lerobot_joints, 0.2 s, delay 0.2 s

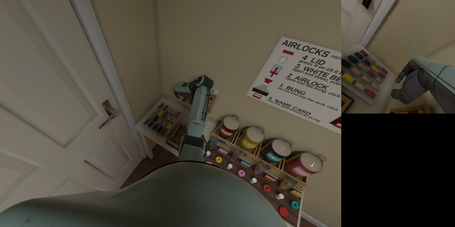R joints -6 34 70 35 -81 -71, 726 197 207, 18 2 -98, 23 97 6, 10, tips 20 36 148, 21 77 150, 8 53 90, -13 49 80. Torso joints 703. Base. Head 21 55. Camera 97 26 953, 54 21 -82, 36 -93 0
{"j1.pos": -6.5, "j2.pos": 34.1, "j3.pos": 69.9, "j4.pos": 34.9, "j5.pos": -81.0, "j6.pos": -71.4, "grip.pos": 9, "thumb_x.pos": 19.8, "thumb_y.pos": 35.6, "thumb_z.pos": 148.3, "index_x.pos": 20.8, "index_y.pos": 76.6, "index_z.pos": 150.0, "middle_x.pos": 7.8, "middle_y.pos": 52.8, "middle_z.pos": 89.9, "ring_x.pos": -13.2, "ring_y.pos": 48.6, "ring_z.pos": 80.0, "t1.pos": 703.2, "forward.pos": 0.0, "left.pos": 0.0, "turn_left.pos": 0.0, "pan.pos": 21.3, "tilt.pos": 54.9}

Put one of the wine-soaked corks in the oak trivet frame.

{"j1.pos": -6.5, "j2.pos": 34.2, "j3.pos": 70.7, "j4.pos": 34.8, "j5.pos": -81.8, "j6.pos": -70.8, "grip.pos": 9, "thumb_x.pos": 19.9, "thumb_y.pos": 35.8, "thumb_z.pos": 148.3, "index_x.pos": 20.7, "index_y.pos": 77.1, "index_z.pos": 150.1, "middle_x.pos": 7.7, "middle_y.pos": 52.7, "middle_z.pos": 89.9, "ring_x.pos": -13.2, "ring_y.pos": 48.6, "ring_z.pos": 80.1, "t1.pos": 660.4, "forward.pos": 0.1, "left.pos": 0.0, "turn_left.pos": 0.0, "pan.pos": 21.3, "tilt.pos": 54.9}
